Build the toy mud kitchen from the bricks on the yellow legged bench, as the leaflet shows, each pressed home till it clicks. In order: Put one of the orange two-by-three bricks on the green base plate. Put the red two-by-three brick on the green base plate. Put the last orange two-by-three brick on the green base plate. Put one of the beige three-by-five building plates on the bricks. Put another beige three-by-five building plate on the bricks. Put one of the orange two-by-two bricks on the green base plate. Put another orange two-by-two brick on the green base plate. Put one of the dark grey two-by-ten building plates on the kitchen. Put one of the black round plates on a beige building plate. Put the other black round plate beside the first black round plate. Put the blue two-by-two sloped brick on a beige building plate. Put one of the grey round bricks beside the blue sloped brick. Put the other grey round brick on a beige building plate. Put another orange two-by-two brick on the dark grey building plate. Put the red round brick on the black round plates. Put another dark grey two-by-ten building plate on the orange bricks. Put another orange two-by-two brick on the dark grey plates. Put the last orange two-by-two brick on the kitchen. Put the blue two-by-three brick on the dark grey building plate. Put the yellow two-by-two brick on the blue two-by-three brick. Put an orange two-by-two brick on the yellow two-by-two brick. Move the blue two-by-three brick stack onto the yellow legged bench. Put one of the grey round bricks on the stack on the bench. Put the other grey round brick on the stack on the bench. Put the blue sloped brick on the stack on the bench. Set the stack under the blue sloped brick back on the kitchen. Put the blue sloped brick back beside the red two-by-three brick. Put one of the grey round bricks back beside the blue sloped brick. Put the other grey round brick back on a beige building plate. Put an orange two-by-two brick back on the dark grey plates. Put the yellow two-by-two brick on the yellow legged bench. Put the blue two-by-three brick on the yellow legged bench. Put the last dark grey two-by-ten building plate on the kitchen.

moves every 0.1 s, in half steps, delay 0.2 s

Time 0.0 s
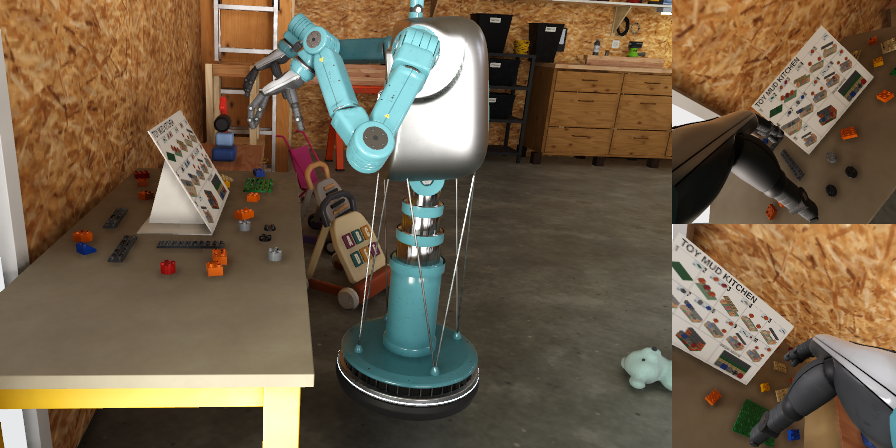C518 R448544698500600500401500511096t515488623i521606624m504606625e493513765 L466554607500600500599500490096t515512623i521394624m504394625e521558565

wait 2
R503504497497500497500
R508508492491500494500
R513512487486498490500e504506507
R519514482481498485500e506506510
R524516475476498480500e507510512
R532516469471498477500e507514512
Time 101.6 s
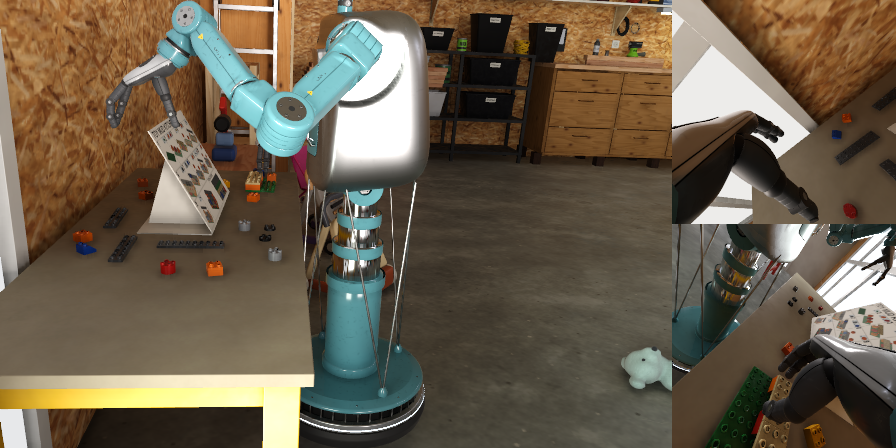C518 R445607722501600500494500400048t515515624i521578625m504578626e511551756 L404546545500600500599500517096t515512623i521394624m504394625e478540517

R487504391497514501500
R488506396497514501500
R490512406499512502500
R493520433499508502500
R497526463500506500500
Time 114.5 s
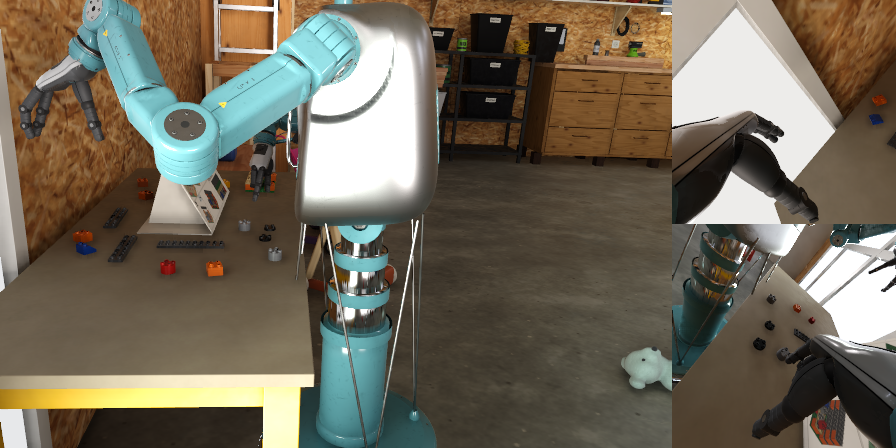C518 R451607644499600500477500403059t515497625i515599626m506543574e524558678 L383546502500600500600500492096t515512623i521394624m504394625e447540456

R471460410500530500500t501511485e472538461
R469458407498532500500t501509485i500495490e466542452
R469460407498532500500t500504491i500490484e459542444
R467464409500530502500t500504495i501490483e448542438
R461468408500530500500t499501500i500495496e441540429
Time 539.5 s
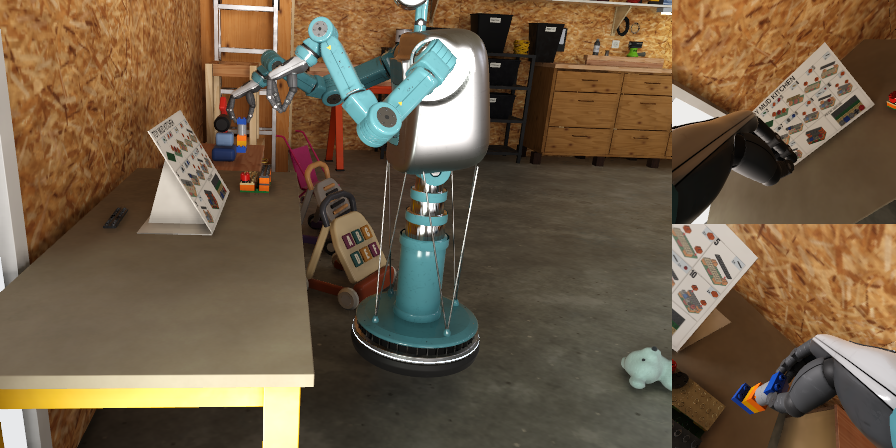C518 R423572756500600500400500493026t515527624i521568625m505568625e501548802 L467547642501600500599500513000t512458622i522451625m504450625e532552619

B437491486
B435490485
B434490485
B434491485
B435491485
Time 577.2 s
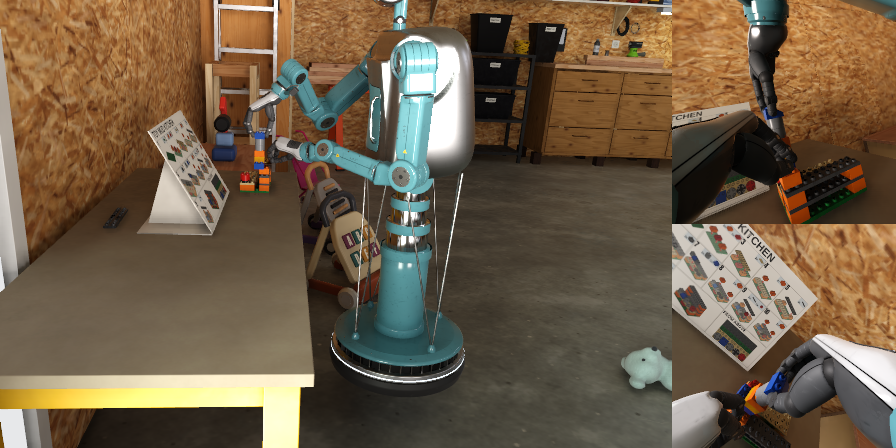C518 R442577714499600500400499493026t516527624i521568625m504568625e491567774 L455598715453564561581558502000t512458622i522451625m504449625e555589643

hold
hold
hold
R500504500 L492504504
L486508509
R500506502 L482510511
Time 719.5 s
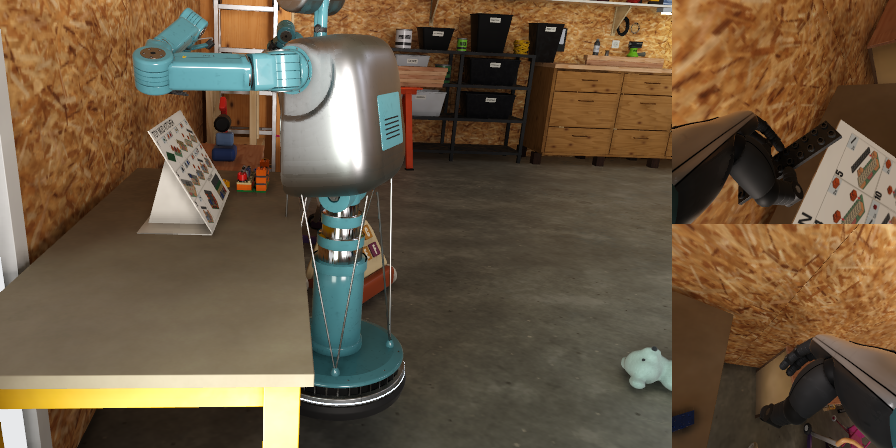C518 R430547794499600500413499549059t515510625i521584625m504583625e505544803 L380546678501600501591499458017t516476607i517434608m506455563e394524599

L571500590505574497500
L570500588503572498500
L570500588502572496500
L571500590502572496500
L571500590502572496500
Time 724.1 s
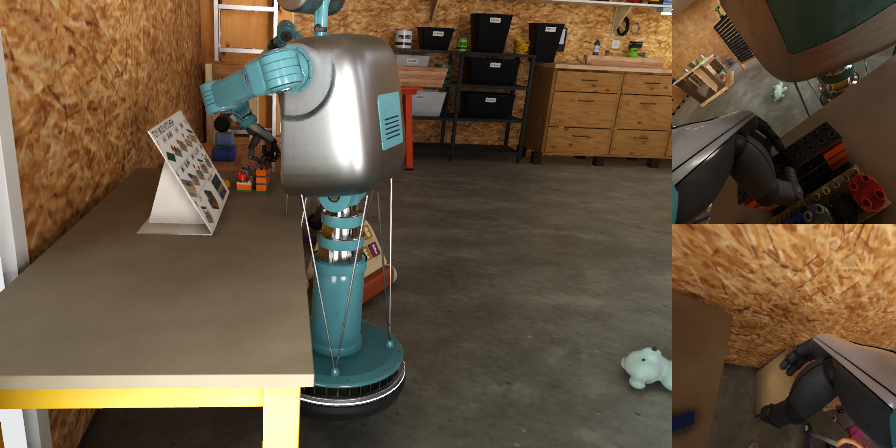C518 R430547794499600500413499549059t515510625i521584625m504583625e505544803 L443606732497598482400496494017t516476607i517434608m506455563e417546674

L500506500
L500506500
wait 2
L500502500t499498499i501506498
L500500500t499499500i500502500
Lt500501500i500499500
L500500500503500501500t500502500
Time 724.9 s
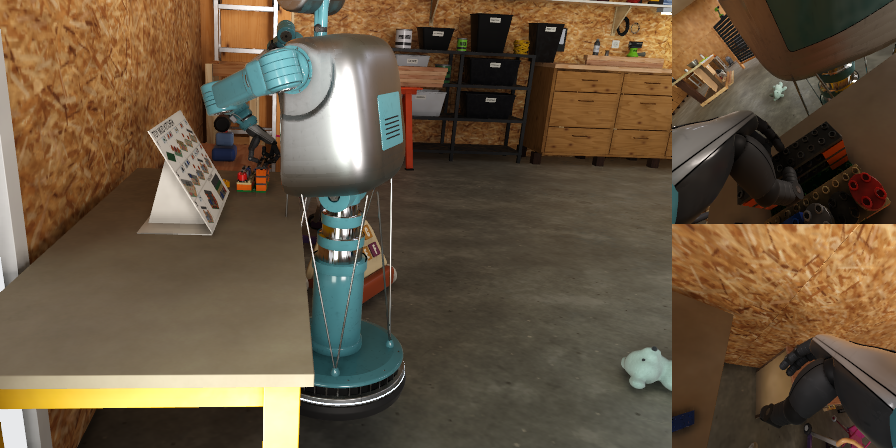C518 R430547794500600500413499549059t515510625i521584625m504583625e505544803 L443607732497598482400496494017t516477607i517434608m506455563e417546674

L500492500511500498500t500503500i500498500
L497484499519500497500t501496499i500503499m500502511
L494482499524500497500t501494498i501505498m500502509
L496484500523500495500t501493498i501506498m500501506
L498492501514500496500t501497501i500503501m500499504
Lt501497501i500502501
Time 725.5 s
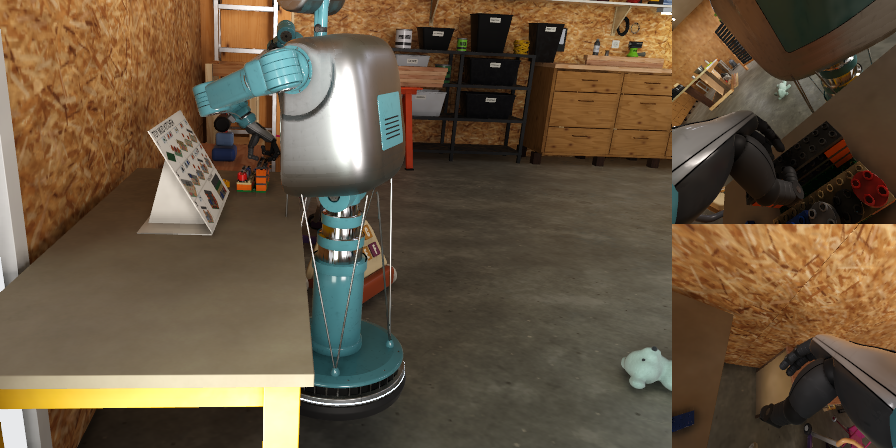C518 R430547794499600500413499549059t515510625i521584625m504583625e505544803 L442604732498600494400498493014t517475606i518436607m506457571e412547668

L498502501
Lt500496500
Lt500496500i500501500
L500502500t500495498i501506498m500500499
L500506500t500499500i500501500m500501500
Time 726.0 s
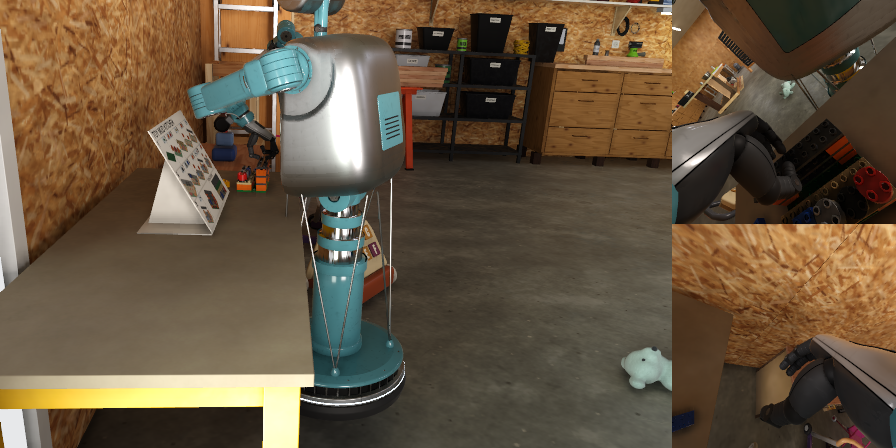C518 R430547794499600500413499549059t515510625i521584625m504583625e505544803 L442603733500600500400500493007t518470606i518439608m506456574e410547665

L500510500t500498499i500502499m500500499
L500512500t500500501i500498501m500500501
L502514499i500498501
L500518500
L499526498t500501501i499497502
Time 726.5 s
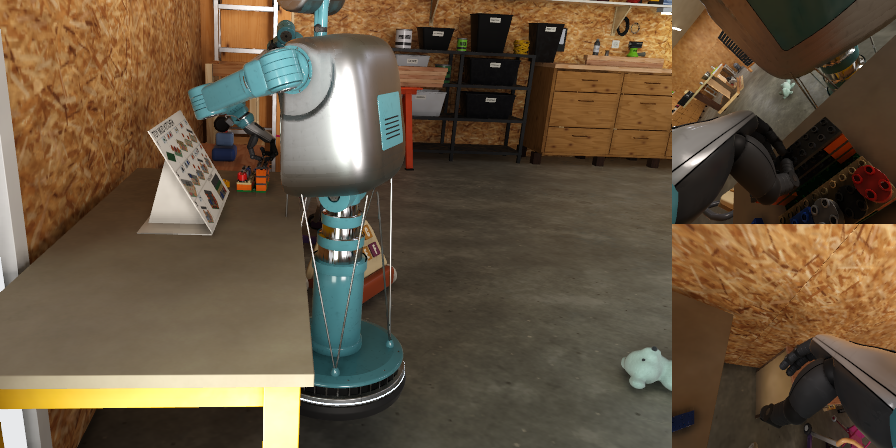C518 R430547794499600500413499549059t515510625i521584625m504583625e505543803 L442605733500600500400500493001t518465606i519442606m506457574e410548666

L499532498i499497503e503508501
L499532498t499502503
L499530498i498496505
Lt499503504i498495506
hold
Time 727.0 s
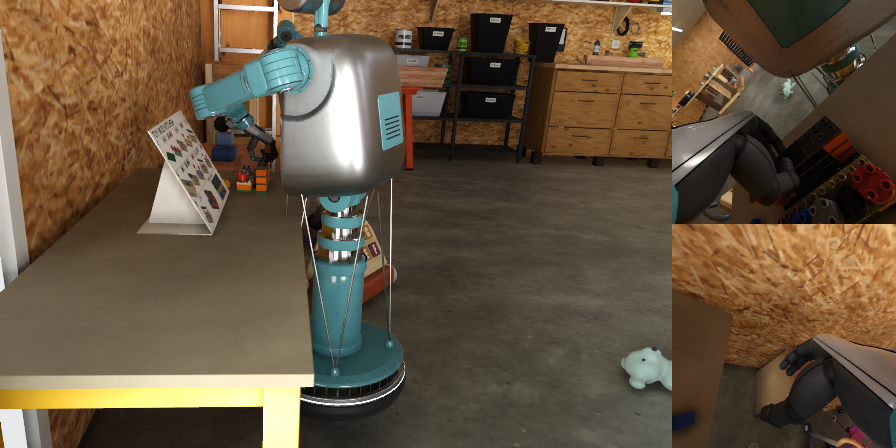C518 R431547793499600500413499549059t515510625i521584625m504583625e505544803 L442606733501600500400501493001t518465604i519442605m506457575e411548666

Lt498503505i498494507
L499528498t498507505i497490507
L499516498i497489507
L499500498t498508505i497487507
L496486498t498508505i497487507
L499472498t498509503i498493502
L504450495t499509500i500497497
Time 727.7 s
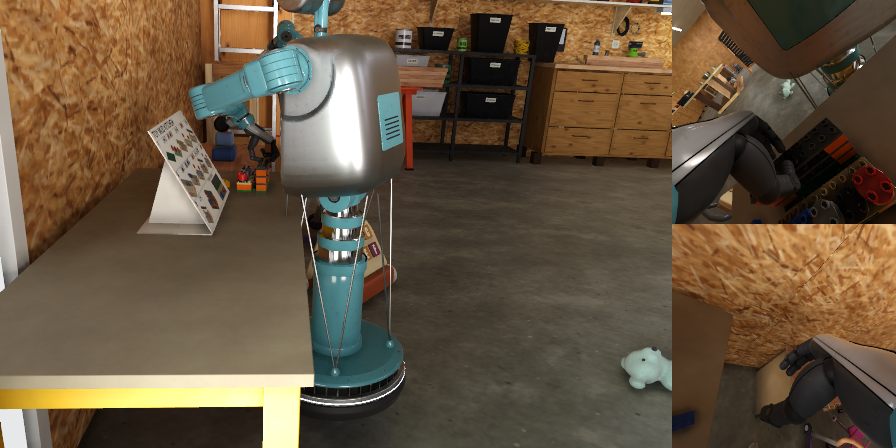C518 R431547794500600500413499549059t515510625i521584625m504583625e505544803 L443605733500600500400500493010t517469607i517433611m506456575e410548666

L510432489t500509498i500495496
L518422479t499511502i499490501e476460484
L525422472t498512507i499489507
L529428470e477458482
L527438471i500496504e480460484
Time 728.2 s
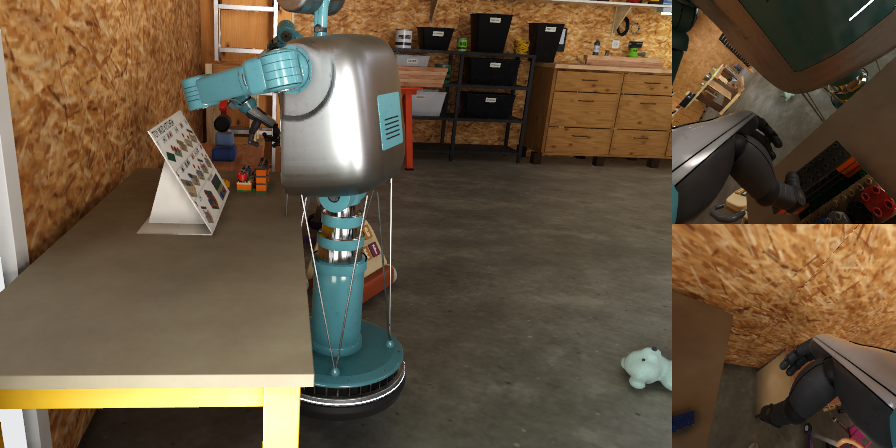C518 R430547794499600500413499549059t515510625i521584625m504583625e505544803 L445590730500600500400500493030t516484610i516422611m506456575e406542663

L520452476t501501501
L514468484t501500500
L507484493
L503494498
hold
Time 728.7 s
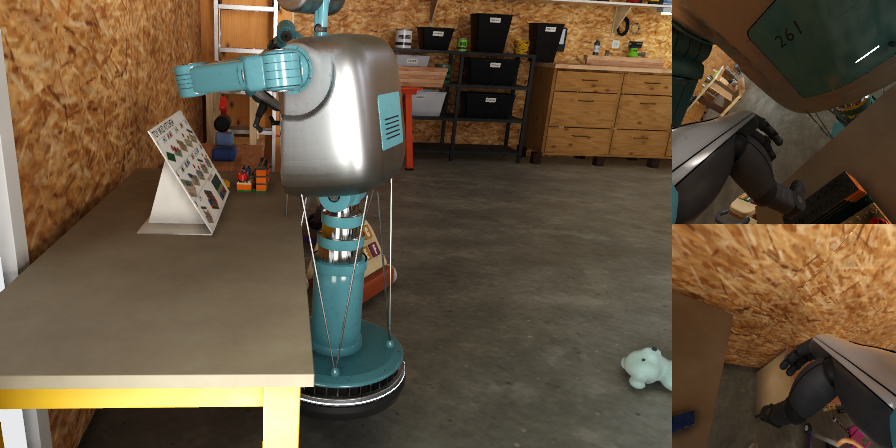C518 R430547794499600500413499549059t515510625i521584625m504583625e505543803 L450576724500600500400500493040t515491615i515416617m506456575e402533660

hold
hold
hold
hold
hold
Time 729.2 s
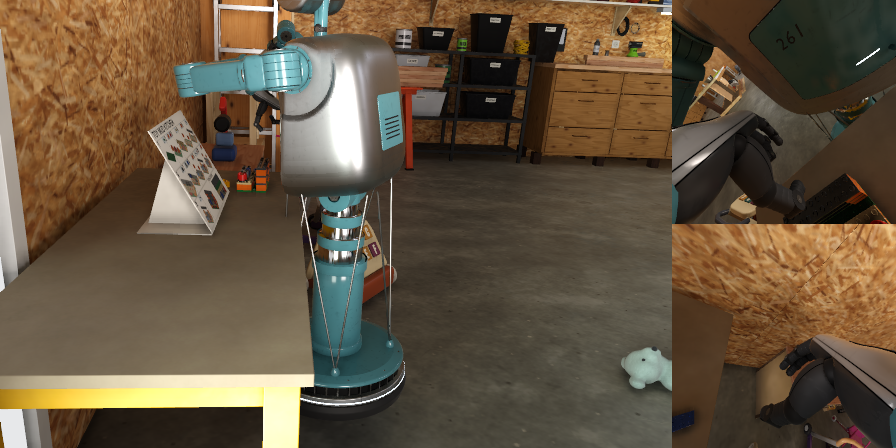C518 R430547794499600500413499549059t515510625i521584625m504583625e505543803 L451576723500600500400500493040t515491615i515416617m506456575e402533660

hold
hold
hold
hold
hold
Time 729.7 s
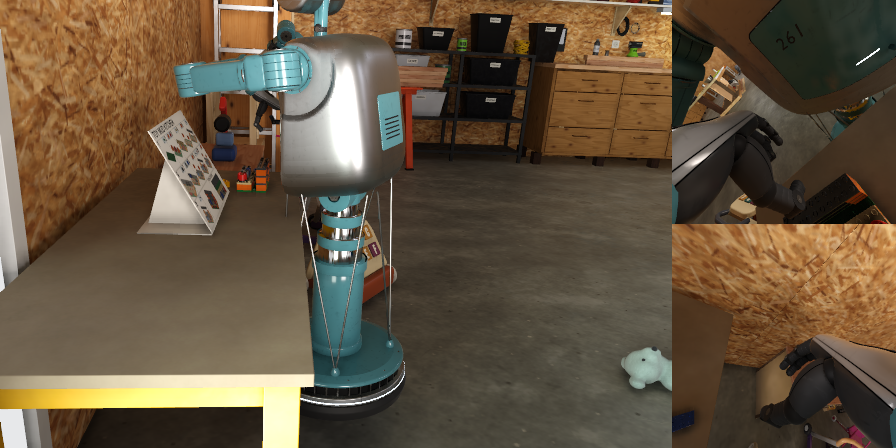C518 R430547794499600500413499549059t515510625i521584625m504583625e505543803 L451576723500600500400500493040t515491615i515416617m506456575e402533660

done
